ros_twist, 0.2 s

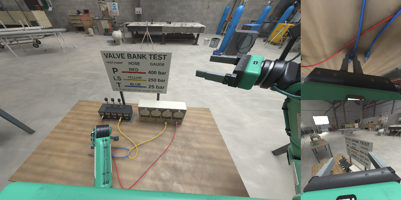R 462 -168 564, 62 78 -13, 79 -61 8, 110. L 402 369 28, 1 45 -89, -100 6 2, 14. Base. Camera 136 3 705, 73 4 -68, 5 -100 0

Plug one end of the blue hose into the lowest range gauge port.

right_twist: {linear: {x: 0.000, y: 0.000, z: 0.000}, angular: {x: 0.00, y: 0.00, z: 0.00}}
right_gripper: {position: 0.110}
left_twist: {linear: {x: 0.001, y: -0.016, z: 0.115}, angular: {x: 0.00, y: 0.00, z: 0.00}}
left_gripper: {position: 0.000}
cmd_vel: {linear: {x: 0.000, y: 0.000}, angular: {z: 0.00}}
